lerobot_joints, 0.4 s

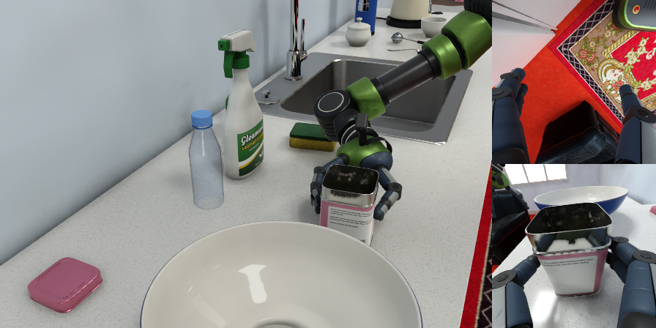R joints 9 14 49 77 -95 -21, 574 -70 63, 62 76 -20, 77 -63 0, 68, tips 0 -44 145, 12 41 147, -12 41 146. L joints 18 38 38 -12 -114 -19, 568 399 37, 0 0 -100, -100 0 0, 126, tips 0 75 145, 12 -74 147, -12 -74 147. Torso joints 816. Camera 879 461 470, -24 -84 -49, -96 29 -4
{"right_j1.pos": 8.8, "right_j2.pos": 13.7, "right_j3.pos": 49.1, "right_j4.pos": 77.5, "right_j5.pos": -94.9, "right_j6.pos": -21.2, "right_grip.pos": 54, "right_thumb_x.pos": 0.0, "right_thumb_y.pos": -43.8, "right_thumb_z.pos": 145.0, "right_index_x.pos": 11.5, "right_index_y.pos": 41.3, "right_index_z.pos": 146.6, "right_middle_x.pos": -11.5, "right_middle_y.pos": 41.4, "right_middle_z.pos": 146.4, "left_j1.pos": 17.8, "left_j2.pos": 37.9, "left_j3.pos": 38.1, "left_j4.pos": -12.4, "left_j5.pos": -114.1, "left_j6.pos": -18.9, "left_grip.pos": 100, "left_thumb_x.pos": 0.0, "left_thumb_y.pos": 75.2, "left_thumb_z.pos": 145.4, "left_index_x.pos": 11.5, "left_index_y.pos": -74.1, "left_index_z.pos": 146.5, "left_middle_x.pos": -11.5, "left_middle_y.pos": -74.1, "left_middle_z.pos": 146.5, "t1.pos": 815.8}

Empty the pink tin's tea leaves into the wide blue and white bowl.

{"right_j1.pos": 8.7, "right_j2.pos": 10.6, "right_j3.pos": 59.2, "right_j4.pos": 78.2, "right_j5.pos": -96.3, "right_j6.pos": -14.4, "right_grip.pos": 42, "right_thumb_x.pos": 0.0, "right_thumb_y.pos": -26.3, "right_thumb_z.pos": 142.4, "right_index_x.pos": 11.5, "right_index_y.pos": 27.3, "right_index_z.pos": 144.6, "right_middle_x.pos": -11.5, "right_middle_y.pos": 26.4, "right_middle_z.pos": 144.5, "left_j1.pos": 17.8, "left_j2.pos": 37.8, "left_j3.pos": 38.3, "left_j4.pos": -12.4, "left_j5.pos": -114.2, "left_j6.pos": -19.0, "left_grip.pos": 100, "left_thumb_x.pos": 0.0, "left_thumb_y.pos": 75.2, "left_thumb_z.pos": 145.4, "left_index_x.pos": 11.5, "left_index_y.pos": -74.1, "left_index_z.pos": 146.5, "left_middle_x.pos": -11.5, "left_middle_y.pos": -74.1, "left_middle_z.pos": 146.5, "t1.pos": 815.9}
